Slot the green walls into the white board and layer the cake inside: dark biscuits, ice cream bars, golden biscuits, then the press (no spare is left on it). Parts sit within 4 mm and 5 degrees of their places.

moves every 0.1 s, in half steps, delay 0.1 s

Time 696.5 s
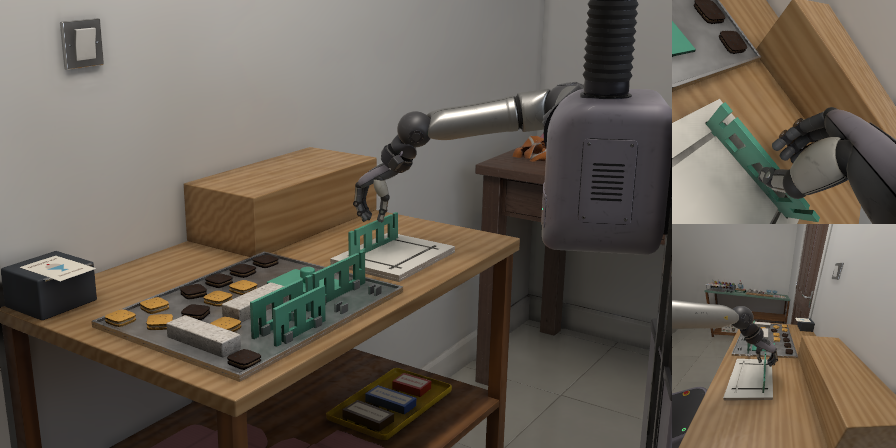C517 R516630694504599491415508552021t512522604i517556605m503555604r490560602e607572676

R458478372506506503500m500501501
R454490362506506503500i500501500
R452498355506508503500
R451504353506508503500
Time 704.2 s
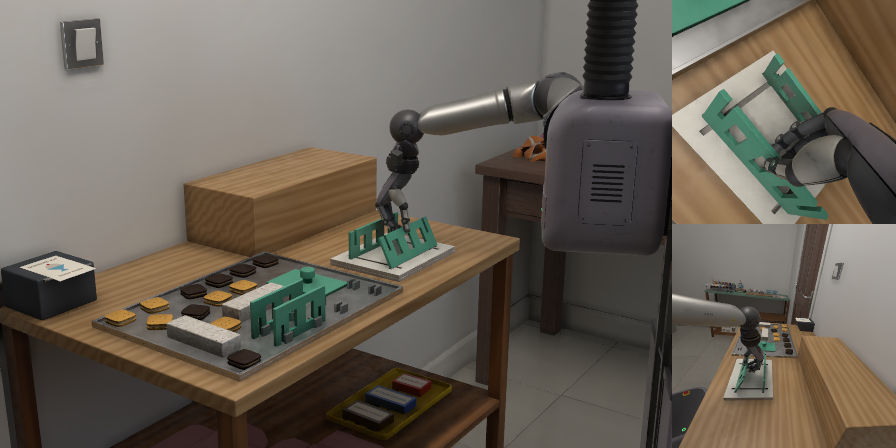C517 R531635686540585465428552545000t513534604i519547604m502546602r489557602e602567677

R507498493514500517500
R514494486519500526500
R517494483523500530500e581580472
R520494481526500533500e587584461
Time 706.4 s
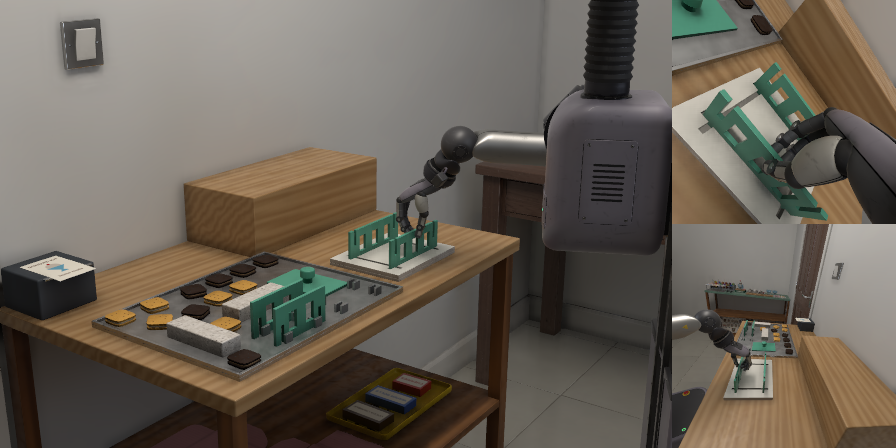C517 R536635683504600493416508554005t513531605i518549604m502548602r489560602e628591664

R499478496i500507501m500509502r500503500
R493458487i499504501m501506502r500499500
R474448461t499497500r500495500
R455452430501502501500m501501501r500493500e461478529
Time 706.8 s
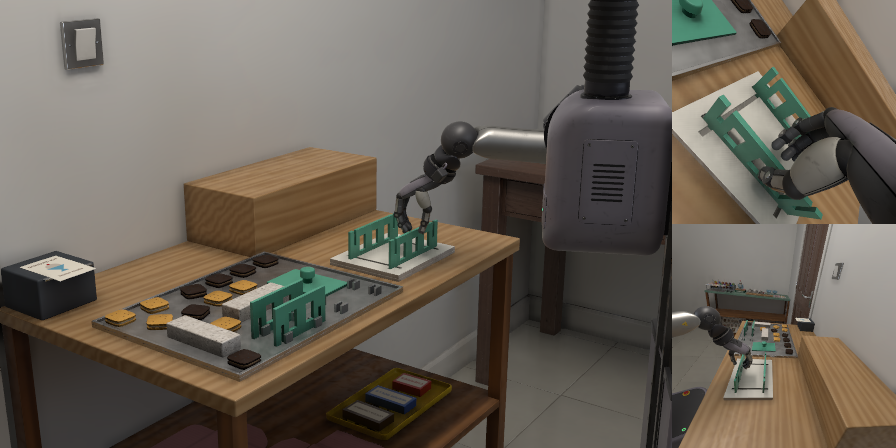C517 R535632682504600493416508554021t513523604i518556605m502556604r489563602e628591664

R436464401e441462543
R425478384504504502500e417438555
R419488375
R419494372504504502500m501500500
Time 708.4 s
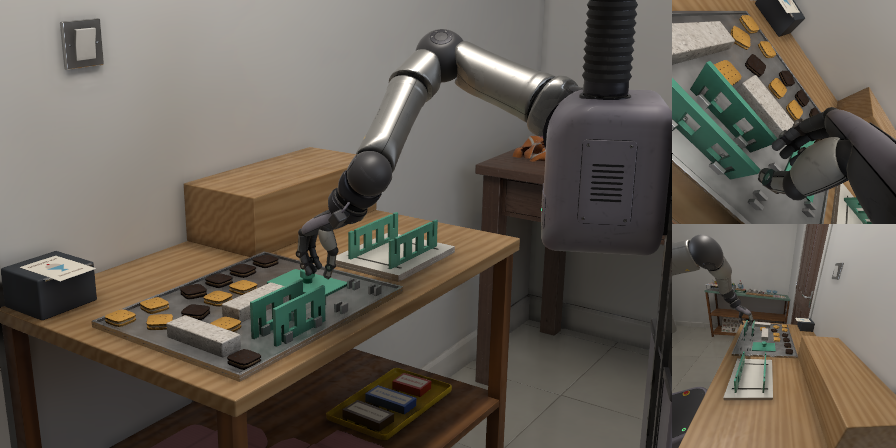C517 R487628607501600500420501561022t512522604i518556605m504557605r489557602e543545650

R463500433
hold
hold
hold
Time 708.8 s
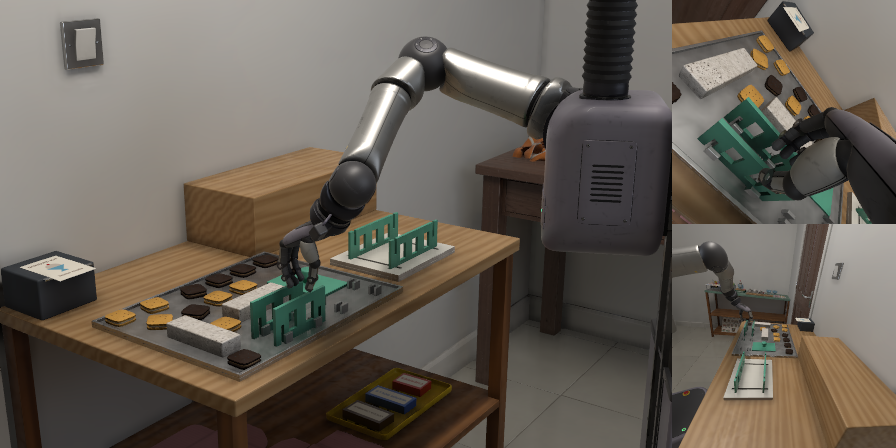C517 R482628596500600501421500561022t512522604i518556605m504557605r489557602e535547638

R500498497
hold
R500500497
R501512499
R500528500500502500500
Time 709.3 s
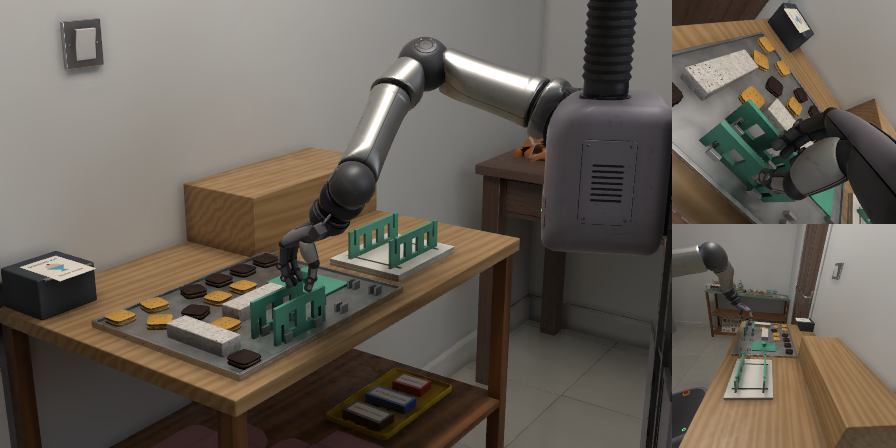C517 R481628596500600500421500561022t512522604i518556605m504557605r489557602e535547638

R500536500
R501538499
R501528499
hold
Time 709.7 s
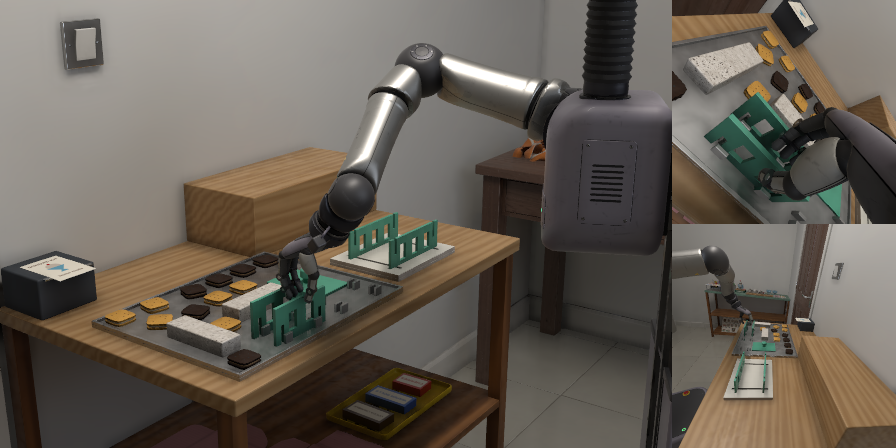C517 R481633596500600500421500561022t512522604i518556605m504557605r489557602e533549637

hold
hold
hold
Rt500504500i500495500m500494500
Rt501514499i500491498m500491497
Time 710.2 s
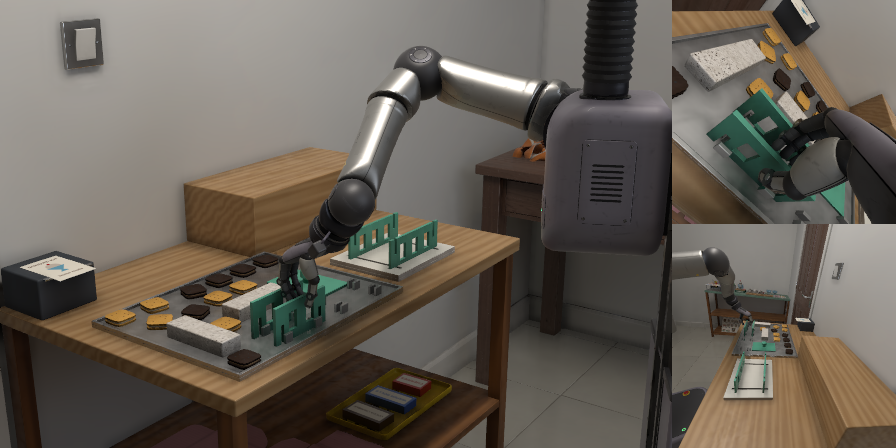C517 R481635596500600500421500561022t512522604i518556605m504557605r489557602e533550637

Rt501514499i500491498m500491497
Rt501514498i500490497m500491496
Rt501509498i500492497m500492497
Rt502514496i500491497m500492497
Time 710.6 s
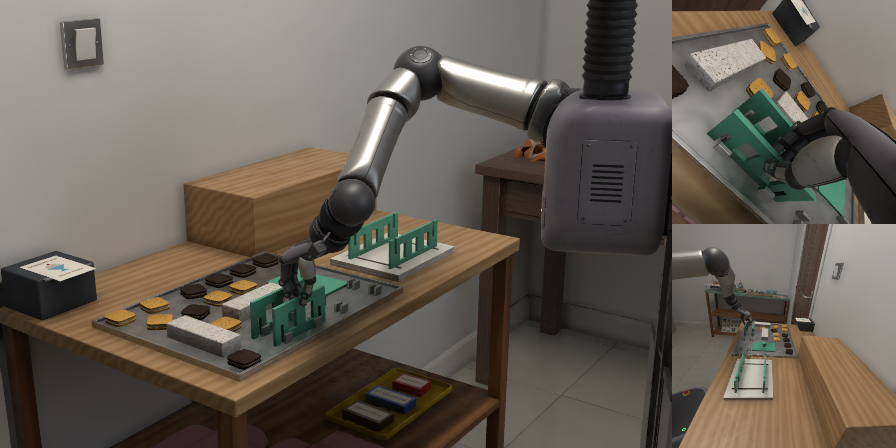C517 R481635596500600500421500561002t513532604i518547604m504547602r489557602e533550637

Rt502520493i500491497m500492497
Rt502522491i499491496m501491496
Rt502522490i498490495m501491495
Rt502522490m501490494
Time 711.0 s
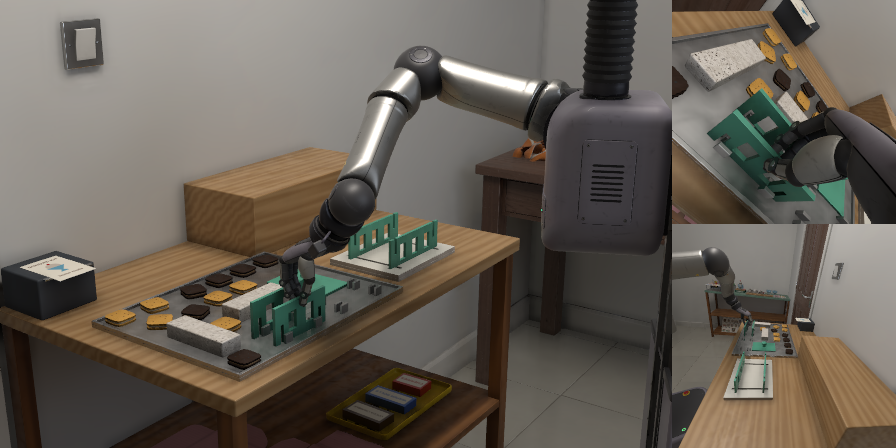C517 R481635596500600500421500561001t513533605i518546604m504546603r489557602e533550637

hold
hold
R501478499
R503458503500498500500
R511444520500490500500e530468537
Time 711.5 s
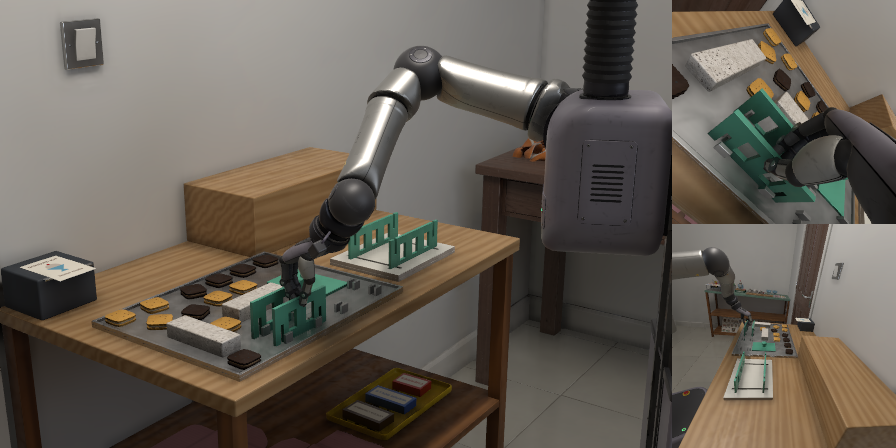C517 R481634596500600500421500561000t513533605i516547603m503546603r489557602e533550637

R523440542500482500500e550466563
R538450569499470499500
R549460589500462497500
R557470600500454497500
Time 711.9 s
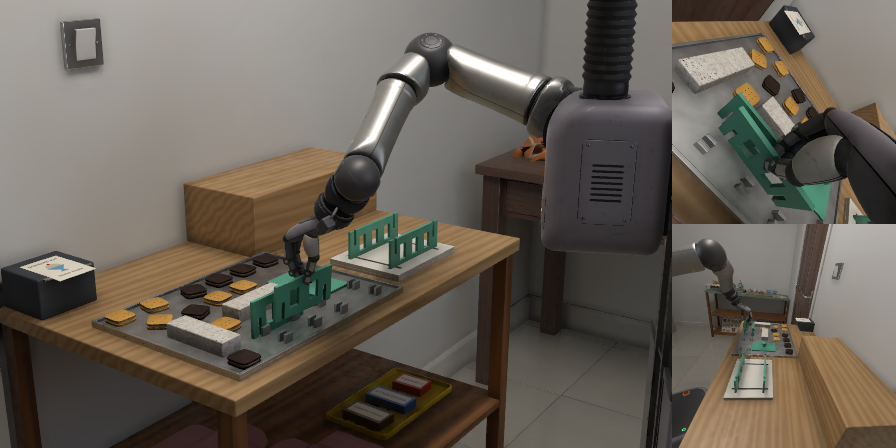C517 R484626601500600500416500555000t514533605i516547604m503545602r489557602e539545645

R563474606502452496500
R564478608502450496500
R566480609502448496500
R564482610502448496500e659538583
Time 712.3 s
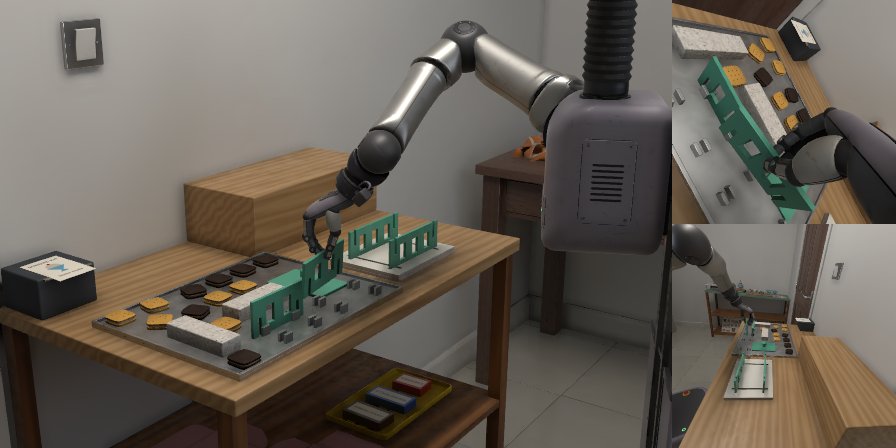C517 R493622618502600501405502532000t514533605i516547604m503545602r489557602e558542662

R564482610503448497500
R564482610503448497500
R564482610503448497500
R564484610503448497500
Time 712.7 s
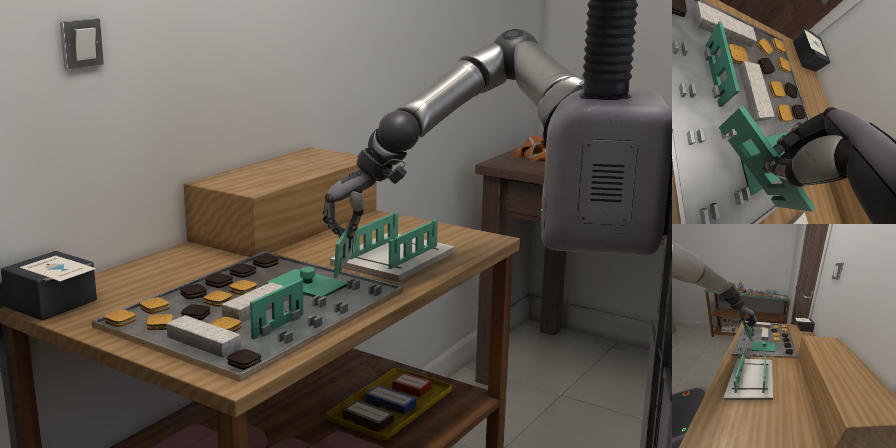C517 R502619637504600503400504505000t514533605i516547604m503545602r489557602e583549674

R563484609501446499500
R563486606501444499500
R564486608503444497500
R566486609503444497500
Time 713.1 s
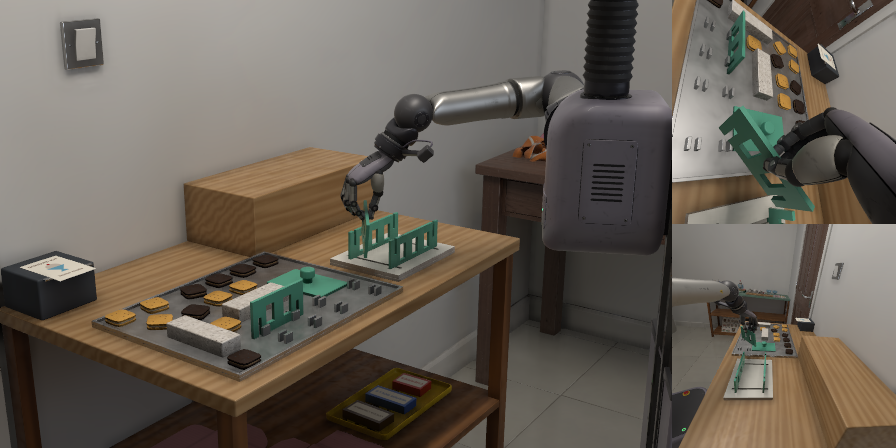C517 R512616655504600505402505478000t514533605i516547604m503545602r489557602e605570677

R565484612504446499500e533544485
R565484615504446499500
R565482615506446497500
R563484612506448497500
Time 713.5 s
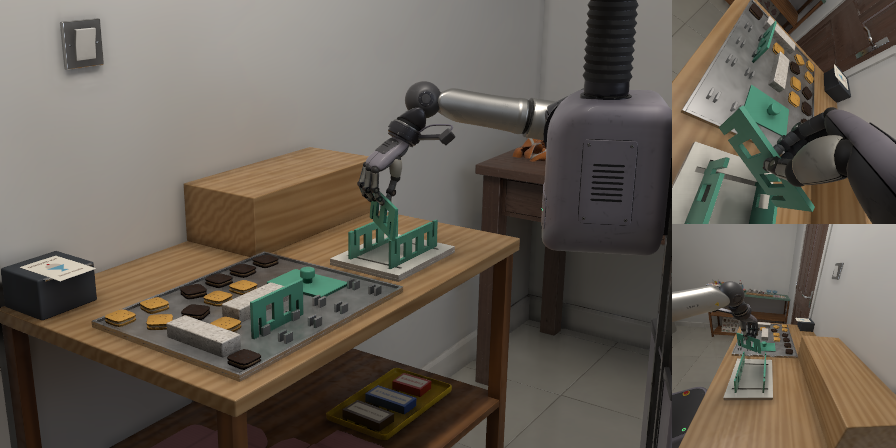C517 R523614675503600507415506448000t514533605i516547604m503545602r489557602e612581674

R561486607506450497500
R559492605504452499500
R556498599506454500500
R546512583504460502500
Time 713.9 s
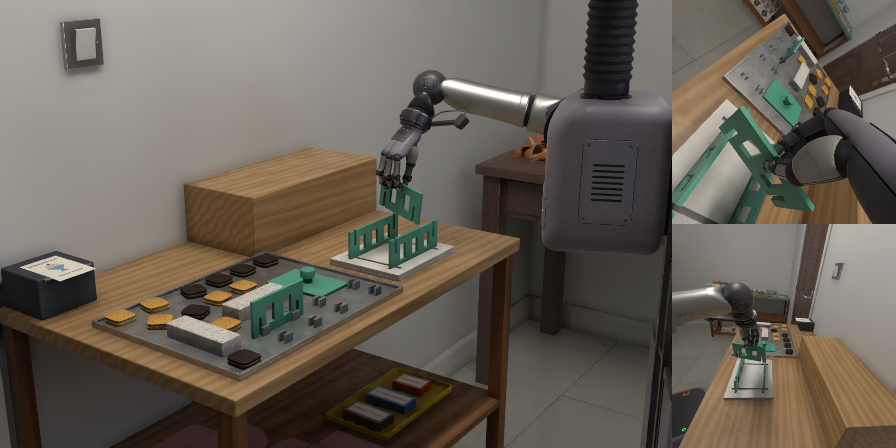C517 R531612690501600509429508430000t514533605i516547604m503545602r489557602e611579674

R537524564503470500500
R523522539503480500500
hold
R506504506
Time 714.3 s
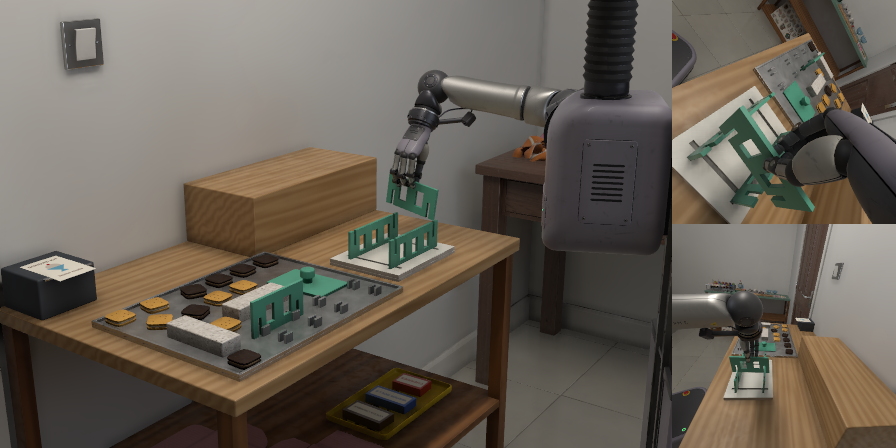C517 R537615702499599511443508418000t514533605i516547604m503545602r489557602e608575676

R501500501501500499500
hold
hold
R500502497502494496500
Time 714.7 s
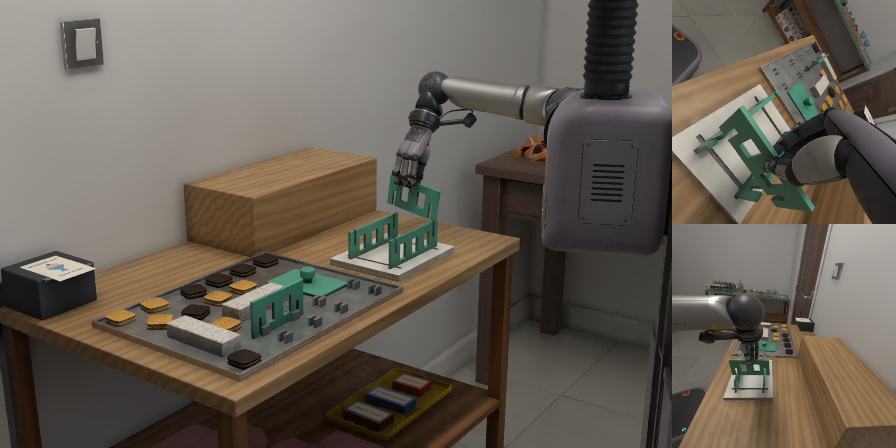C517 R538616703499599511445509417000t514533605i516547604m503545602r489557602e608574676

R500506497499488493500
R499508499499484490500
R499506499499484490500
R499504499499488493500
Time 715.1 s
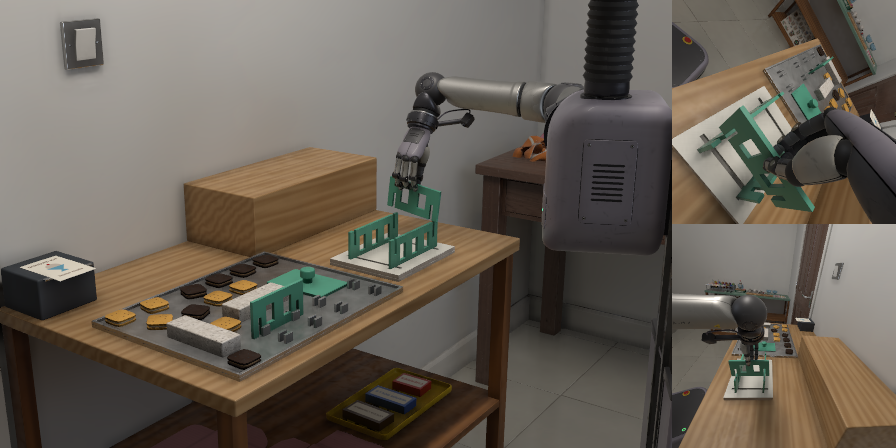C517 R538617703501599511449510415000t514533605i516547604m503545602r489557602e606571676

hold
hold
hold
hold
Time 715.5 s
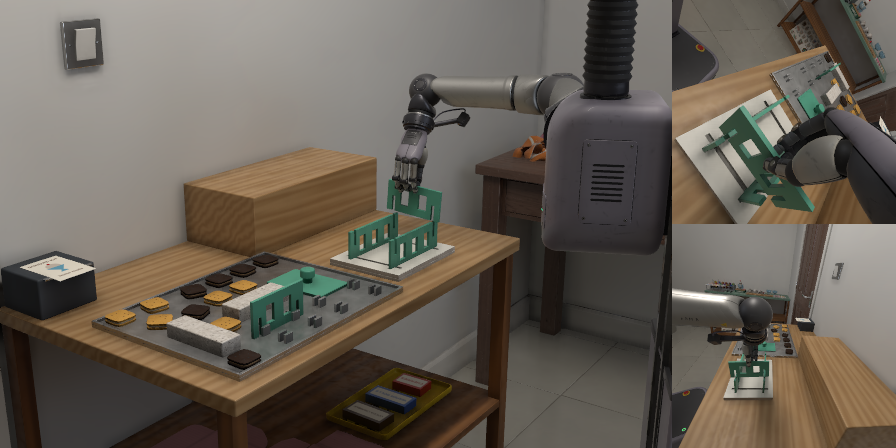C517 R538618703504599510454511412000t514533605i516547604m503545602r489557602e603568677

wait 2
R501500499
R501502499
R500504497
R497506497
R496508496
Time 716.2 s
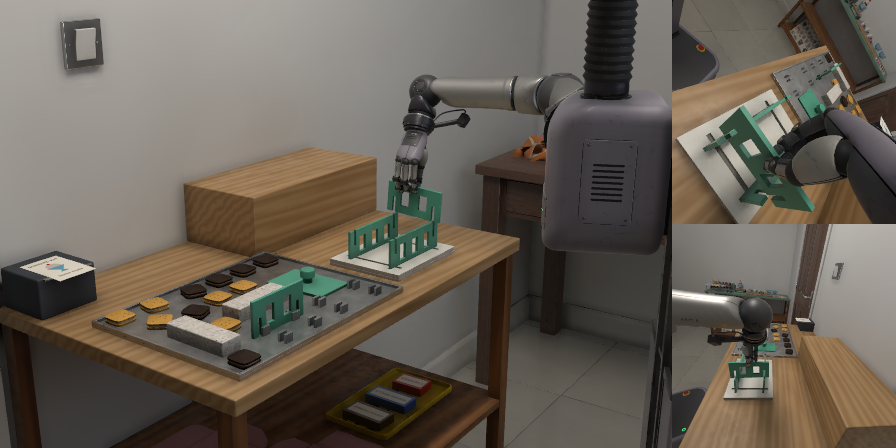C517 R538618703504599510454511412000t514533605i516547604m503545602r489557602e603568677

R496508496
R499508496
R500510497
R501512499
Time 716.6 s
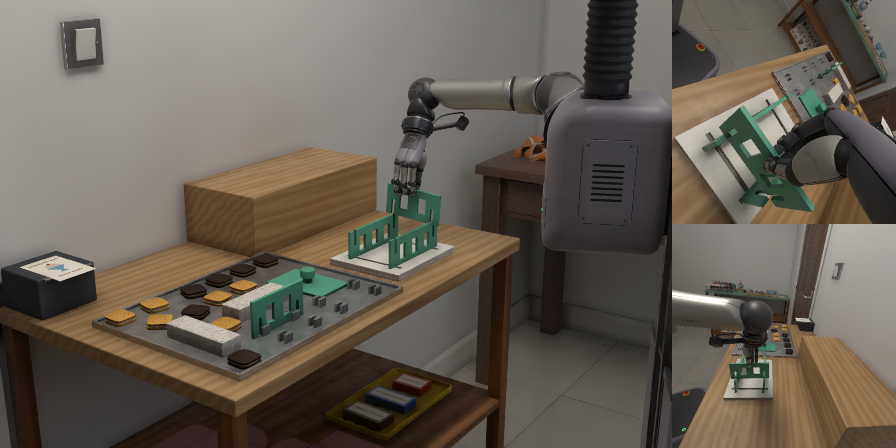C517 R537620703504599511454511412000t514533605i516547604m503545602r489557602e603567677

R501512499
R501514499
R501514499
R501514499
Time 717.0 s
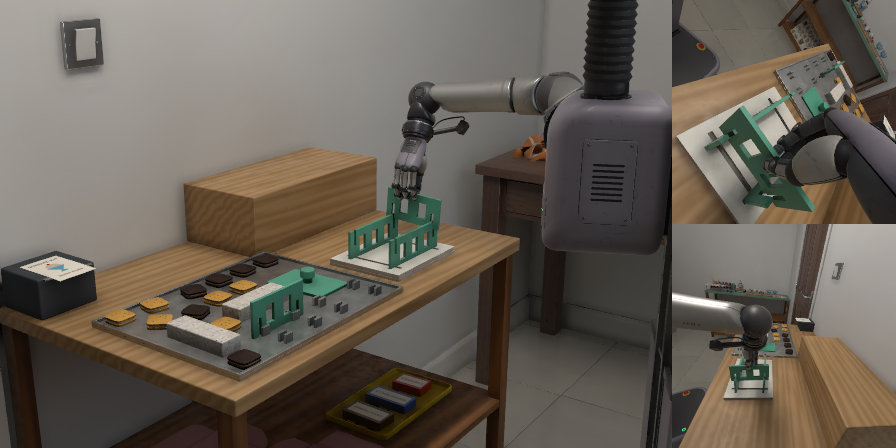C517 R538622703504599510454511412000t514533605i516547604m503545602r489557602e603567677

R500512497
R500512497
R500510497
R500510497
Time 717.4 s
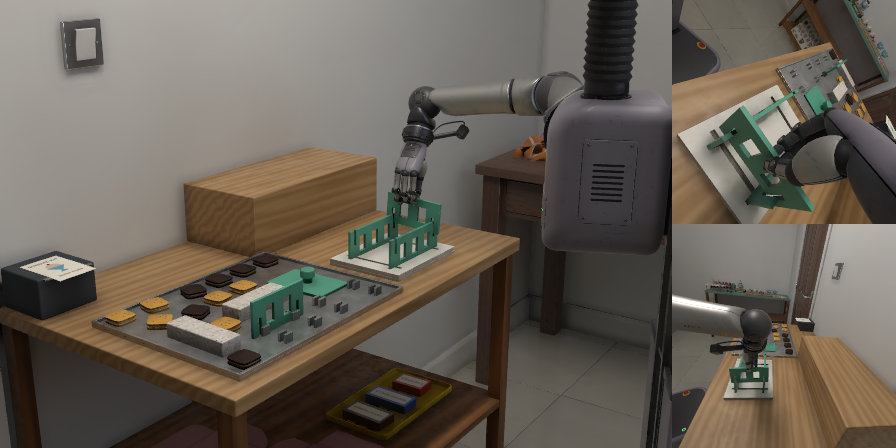C517 R538624703504599510454511412000t514533605i516547604m503545602r489557602e603567677

hold
hold
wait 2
R501498499
R501500499
